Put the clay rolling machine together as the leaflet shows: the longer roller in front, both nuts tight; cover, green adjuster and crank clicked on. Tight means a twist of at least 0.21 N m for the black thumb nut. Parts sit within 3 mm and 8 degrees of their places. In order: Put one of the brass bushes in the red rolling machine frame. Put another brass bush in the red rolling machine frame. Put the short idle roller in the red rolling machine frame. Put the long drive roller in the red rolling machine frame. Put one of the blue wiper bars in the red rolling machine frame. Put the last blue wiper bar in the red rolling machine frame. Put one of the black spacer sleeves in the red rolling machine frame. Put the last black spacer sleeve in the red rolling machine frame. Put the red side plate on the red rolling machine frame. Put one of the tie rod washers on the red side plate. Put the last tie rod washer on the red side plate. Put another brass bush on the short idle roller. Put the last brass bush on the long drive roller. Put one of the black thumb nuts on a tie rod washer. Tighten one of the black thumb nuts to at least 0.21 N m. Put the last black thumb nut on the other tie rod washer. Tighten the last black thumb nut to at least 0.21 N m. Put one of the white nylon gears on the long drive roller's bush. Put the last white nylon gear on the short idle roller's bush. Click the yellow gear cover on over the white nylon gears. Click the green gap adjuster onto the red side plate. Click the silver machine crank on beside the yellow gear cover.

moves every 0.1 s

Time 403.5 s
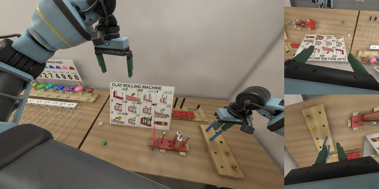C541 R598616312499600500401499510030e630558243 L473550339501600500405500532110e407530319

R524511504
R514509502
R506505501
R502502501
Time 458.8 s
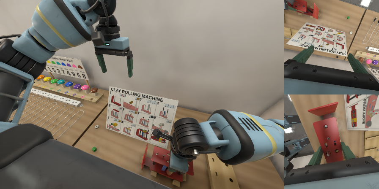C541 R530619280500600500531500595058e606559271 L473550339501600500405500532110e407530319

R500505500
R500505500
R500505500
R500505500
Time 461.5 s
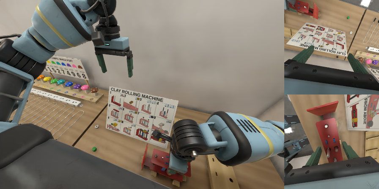C541 R530619280500600500531500595068e606559271 L473550339501600500405500532110e407530319

R505468503499498500460
R512477509500494500460
R523491519500488500472
R534504529500481500500
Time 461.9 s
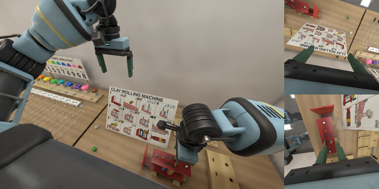C541 R535609284500600499522501598022e611553268 L473550339501600500405501532110e407530319

R542513535500477500500
R544518537500476500500e519503481
R544521537501476500500
R543523537501476499500
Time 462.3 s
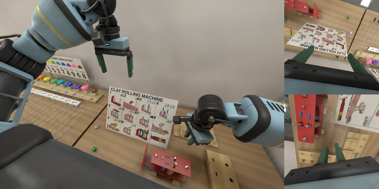C541 R554616300500600499486501599022e619555259 L473550339501600500405500532110e407530319

R543525537501476499500
R543527537501476500500
R542528536501477500500
R541530535501477500500
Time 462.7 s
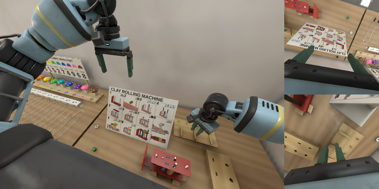C541 R573628316500600499452501588022e620559257 L473550339501600500405500532110e407530319

R539530534501478499500
R536531532501479499500
R528528526501483500500
R521523518500488500500
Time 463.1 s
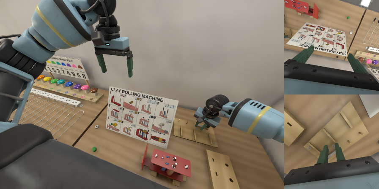C541 R589641329500600499428500569022e616565260 L473550339501600500405500532110e407530319

R512517511501493500500
R505511506501496499500
R501506503
hold
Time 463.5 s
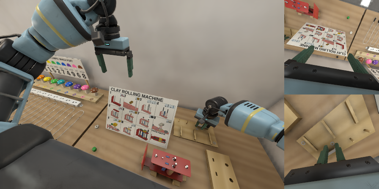C541 R593646333501600500423501564022e613568262 L473550339501600500405500532110e407530319

R500501500
hold
hold
hold
hold
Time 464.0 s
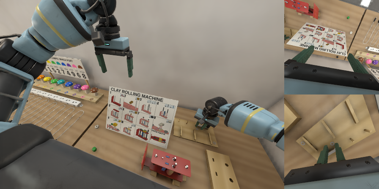C541 R593646333501600500423501564022e614568262 L473550339501600500405500532110e407530319

R499508500500500501500
R500515500
R500518501
R500515501
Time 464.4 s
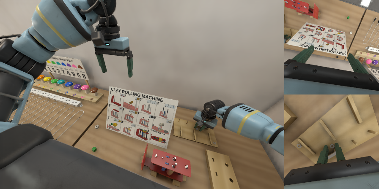C541 R593652333500600500423500564022e612571263 L473550339501600500405500532110e407530319

R500509500
hold
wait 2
R499501500
hold
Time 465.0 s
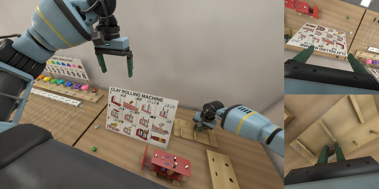C541 R593654333500600500423500564022e611572263 L473550339501600500405500532110e407530319

R500501500
R500502500
R500502500
R500502500
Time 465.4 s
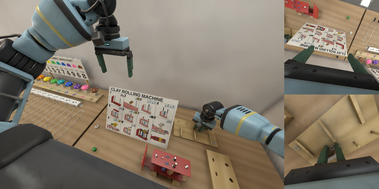C541 R593655333500600500423500564022e611572263 L473550339501600500405500532110e407530319

hold
R500502500
hold
R500500500
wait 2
